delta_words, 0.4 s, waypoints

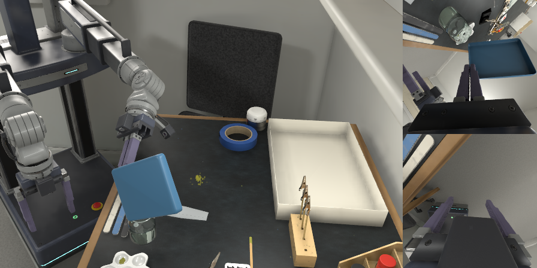R -340 639 610, 0 100 0, -77 0 -64, 80. L -160 504 588, -15 43 -89, 71 -57 -40, 2. Camera 1410, 0 56 83, 100 0 0

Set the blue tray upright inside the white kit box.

R right 0 L right 29 down 13 away 28 cw 9 tipright 25 close 2
